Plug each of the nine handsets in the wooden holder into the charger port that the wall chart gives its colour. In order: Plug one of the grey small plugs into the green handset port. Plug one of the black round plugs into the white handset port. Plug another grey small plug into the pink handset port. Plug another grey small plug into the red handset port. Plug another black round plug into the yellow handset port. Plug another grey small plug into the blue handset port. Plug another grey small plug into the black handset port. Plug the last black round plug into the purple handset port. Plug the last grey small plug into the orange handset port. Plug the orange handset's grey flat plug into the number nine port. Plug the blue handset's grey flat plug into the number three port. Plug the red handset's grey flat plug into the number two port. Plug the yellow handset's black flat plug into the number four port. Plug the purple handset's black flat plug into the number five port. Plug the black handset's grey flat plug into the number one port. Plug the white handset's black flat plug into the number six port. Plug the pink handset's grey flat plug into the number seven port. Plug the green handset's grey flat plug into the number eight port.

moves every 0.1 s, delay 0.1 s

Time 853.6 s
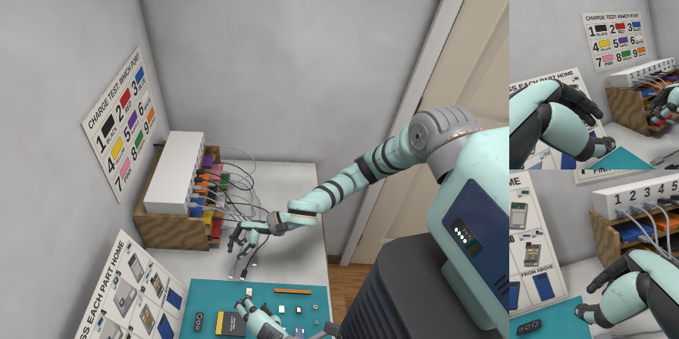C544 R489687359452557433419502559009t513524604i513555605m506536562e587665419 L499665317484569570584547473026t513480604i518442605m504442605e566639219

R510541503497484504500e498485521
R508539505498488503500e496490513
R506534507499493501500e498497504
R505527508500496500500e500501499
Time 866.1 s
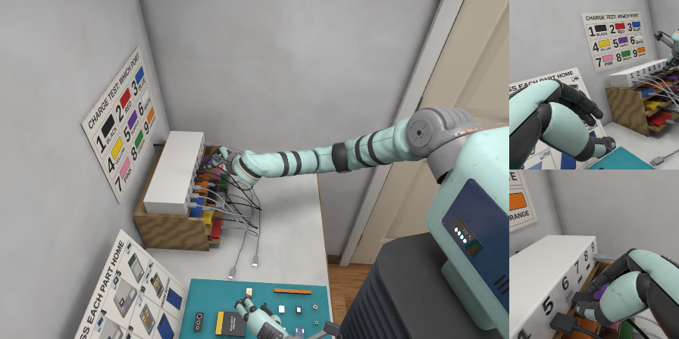C544 R463669427422562510510496599004t513527604i514549605m505537555e565657420 L499665317484569570584547473026t513480604i518442605m504442605e566639219

R499499499t502513496i502488496m500500498
Ri502487495
R499498499
hold
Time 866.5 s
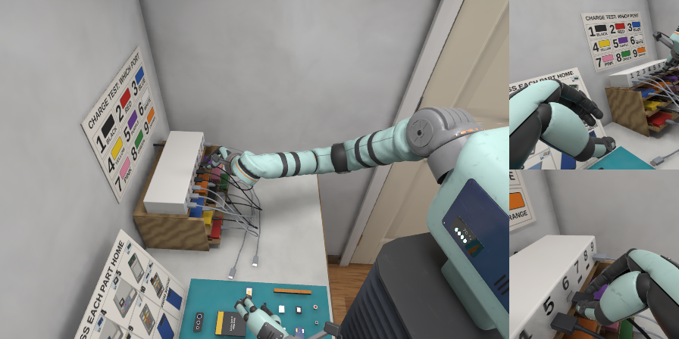C544 R463669427422562512512496599003t513528604i513549605m505537553e564657420 L499665317484569570584547473026t513480604i518442605m504442605e566639219

hold
Rt503516494i503484493
R498498499500501500500t504525489i505475487
R497498499t504529486i506471484
R496499499
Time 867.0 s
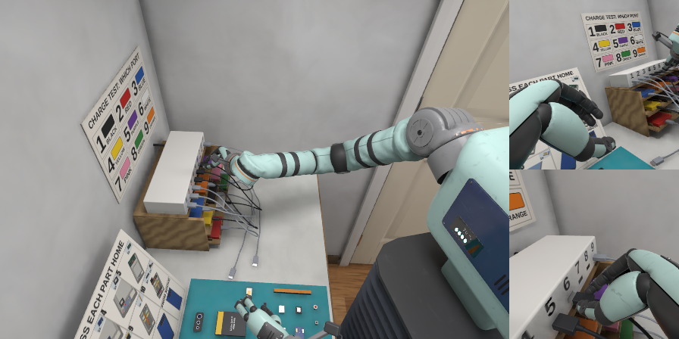C544 R463669427422562512513496599002t513528604i513549605m505537553e563657420 L500665317484569570584547473026t513480604i518442605m504442605e566639219

R497499499500501500500
R497499499t505528486
R496499499500501500500
hold
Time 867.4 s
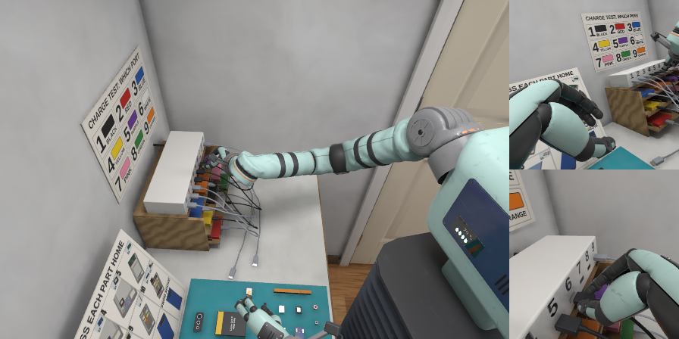C544 R462669427423562513514497599002t512529604i513550605m505537553e562657419 L500665317484569570584547473026t513480604i518442605m504442605e566639219

R496499499
R496499500
R496499500
R496499500
